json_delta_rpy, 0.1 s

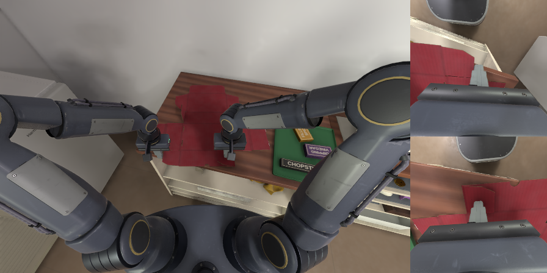R 364 -87 820, 0 0 -100, 0 100 0, 0. L 364 187 812, 0 0 -100, -1 100 0, 0. Base. Head 0 55. Camera 42 0 1406, 57 0 -82, 0 -100 0

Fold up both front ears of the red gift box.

{"left": {"position": {"x": 0.2, "y": -1.1, "z": 1.5}}}
